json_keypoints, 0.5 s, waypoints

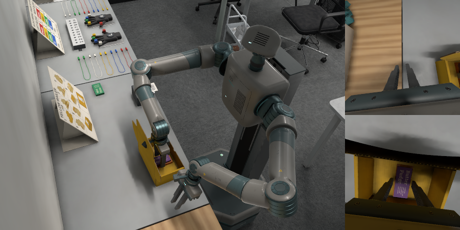R 530 -2 35, 0 0 -100, 0 -100 0, 65. L 581 290 118, 38 2 -93, 6 -100 0, 24. Base. Camera 912 829 1427, -31 -58 -75, -90 43 4
{"right": {"points": [529.6, -1.1, 154.9, 530.1, 41.2, 34.7, 530.0, -44.2, 35.0]}, "left": {"points": [536.2, 287.5, 229.3, 582.6, 268.1, 118.2, 579.8, 312.2, 118.1]}, "base": [0.0, 0.0, 0.000]}

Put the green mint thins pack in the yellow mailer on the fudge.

{"right": {"points": [519.2, -35.1, 247.0, 525.2, 5.5, 126.4, 516.0, -79.4, 127.6]}, "left": {"points": [536.2, 287.7, 229.4, 582.5, 268.3, 118.2, 579.7, 312.4, 118.1]}, "base": [0.0, 0.2, 0.000]}
